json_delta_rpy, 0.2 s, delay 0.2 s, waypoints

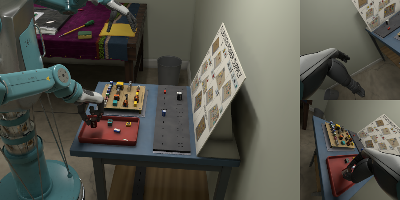R 361 -266 59, 0 0 -100, 88 47 0, 7, tips 15 32 124, 15 63 125, 6 44 63. L 470 261 170, 0 0 -100, -100 0 0, 96, tips 15 12 123, 21 -106 124, 4 -106 125. Base. Camera 455 -1037 654, 10 82 -56, 99 -11 2

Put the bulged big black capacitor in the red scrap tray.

{"right": {"position": {"x": -0.2, "y": 0.1, "z": -20.9}, "rotation": {"roll": 0.3, "pitch": -0.2, "yaw": -0.7}, "grip": 0.00, "thumb": {"thumb_x": 0.0, "thumb_y": 9.0, "thumb_z": -3.0}, "index": {"index_x": 2.0, "index_y": -10.0, "index_z": -3.0}, "middle": {"middle_x": -0.1, "middle_y": 0.0, "middle_z": -0.1}}, "left": {"position": {"x": 0.0, "y": 0.1, "z": -0.1}}, "base": {"forward": 0.2, "left": 0.0, "turn_left": 0.0}}
